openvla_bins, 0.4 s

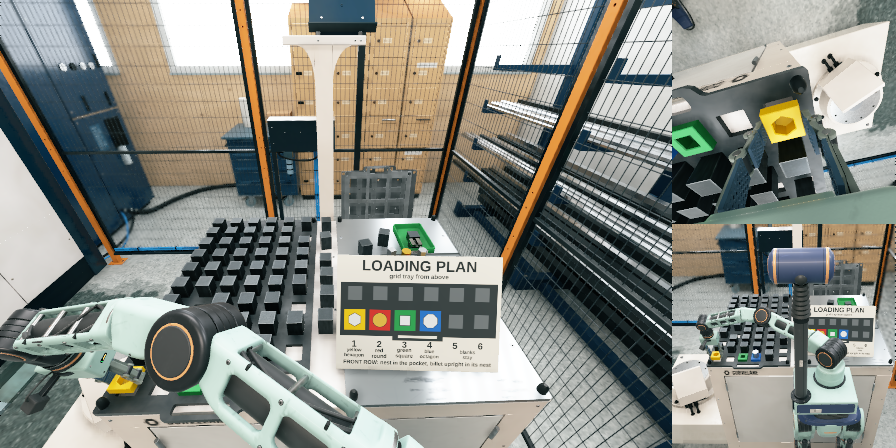R -516 371 651, -1 67 74, -100 1 -3, 54. Base. Camera 706, 0 -84 -54

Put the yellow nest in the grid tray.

129 132 130 126 128 128 83 128 128 128
